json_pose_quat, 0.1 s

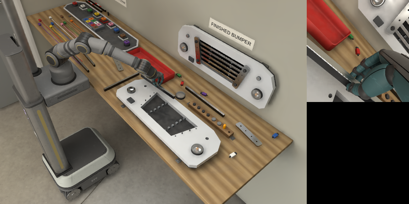R 449 -414 110, 0 0 -100, 100 1 0, 7, tips 13 28 104, 20 47 106, 6 48 105. Base. Camera -322 -1349 1162, 44 56 -70, 78 -62 0
{"arm": {"position": [0.449, -0.414, 0.110], "rotation": [0.001, -0.705, -0.709, -0.002], "gripper": 0.007, "thumb": [0.013, 0.028, 0.104], "index": [0.020, 0.047, 0.106], "middle": [0.006, 0.048, 0.105]}, "base": [0.000, 0.000, 0.000]}

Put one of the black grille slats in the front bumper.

{"arm": {"position": [0.449, -0.414, 0.111], "rotation": [0.001, -0.705, -0.709, -0.003], "gripper": 0.000, "thumb": [0.015, 0.042, 0.099], "index": [0.018, 0.038, 0.102], "middle": [0.005, 0.043, 0.103]}, "base": [-0.012, -0.022, 0.000]}
